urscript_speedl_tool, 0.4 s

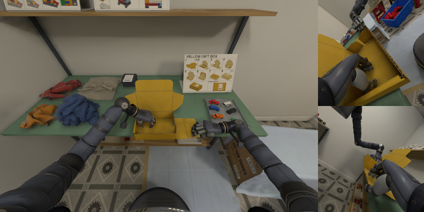R 217 565 311, -67 74 0, -74 -67 -1, 30, tips 15 24 125, 21 69 126, 4 69 125, -12 70 121, -28 72 109. L -77 558 373, -1 100 10, -100 -1 -2, 31, tips 14 -24 124, 21 -68 124, 4 -71 125, -12 -73 121, -28 -75 110. Base. Head 0 46. Camera 575, 0 71 70, 100 0 0

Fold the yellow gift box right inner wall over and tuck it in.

speedl(in_tool([-0.042, 0.137, -0.090, -0.02, 0.00, -0.01]), a=5) # right
rq_move(175) # right
set_thumb([0.000, 0.000, 0.000]) # right
set_index([0.000, 0.000, 0.000]) # right
set_middle([0.000, 0.000, 0.000]) # right
set_ring([0.000, 0.000, 0.000]) # right
set_little([0.000, 0.000, 0.000]) # right
speedl(in_tool([0.000, 0.000, 0.000, 0.00, 0.00, 0.00]), a=5) # left
rq_move(162) # left
set_thumb([0.000, 0.000, 0.000]) # left
set_index([0.000, 0.000, 0.000]) # left
set_middle([0.000, 0.000, 0.000]) # left
set_ring([0.000, 0.000, 0.000]) # left
set_little([0.000, 0.000, 0.000]) # left
set_base([0.000, 0.000, 0.000])
set_head([0.00, 0.00])
